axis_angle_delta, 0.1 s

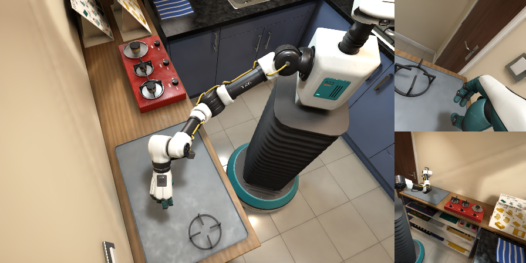R 554 -498 1074, 14 4 -99, 96 26 15, 19, tips 15 30 124, 24 64 125, 7 64 125, -10 40 66, -21 39 60. Base. Camera 734 -338 1975, -47 -13 -87, -25 97 0

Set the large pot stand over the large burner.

position: 0.0 0.0 0.0; rotation: 0.47 -0.88 -0.13 0.1; gripper: 1.9; thumb: 0.0 0.0 0.0; index: 0.0 0.0 0.0; middle: 0.0 0.0 0.0; ring: 0.0 0.0 0.0; little: 0.0 0.0 0.0
base: 0.4 0.7 3.5
